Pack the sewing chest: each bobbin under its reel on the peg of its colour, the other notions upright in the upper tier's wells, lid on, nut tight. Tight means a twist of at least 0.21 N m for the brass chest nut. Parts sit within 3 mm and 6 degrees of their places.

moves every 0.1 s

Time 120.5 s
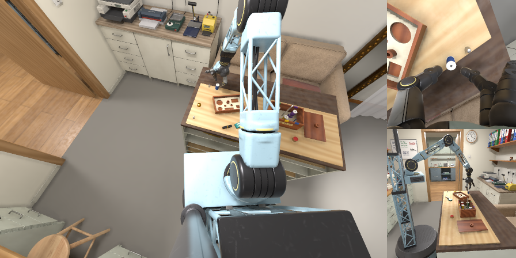C564 R551714459496600505446494584042t500466676i530622659m500531678r470625657e549557379

R500500500501500500500
hold
hold
R500499500
hold
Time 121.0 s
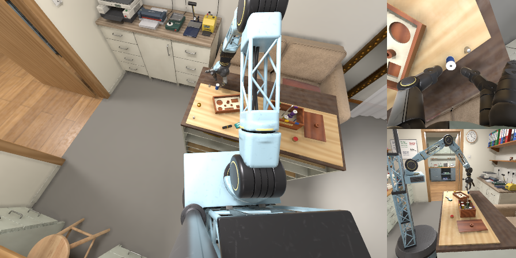C564 R551714459496600506446493584042t500466676i530622659m500531678r470625657e550557379

hold
hold
R500506499t500502500i500503498m500498500
R500513499t500505500m500495500
R500517499
R500515500t500505500m500495500
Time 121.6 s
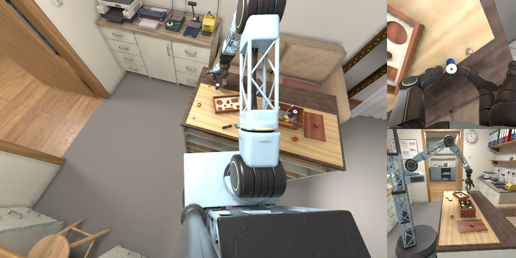C564 R551719458496600505446493584034t500470676i530624657m500527678r470625657e550559380

R500510500t500505500m500495500
R500506500t500505500m500495500
R500503500t500505500m500495500
Rt500505500m500495500
Rt500502499i500499501m500496499r500499501
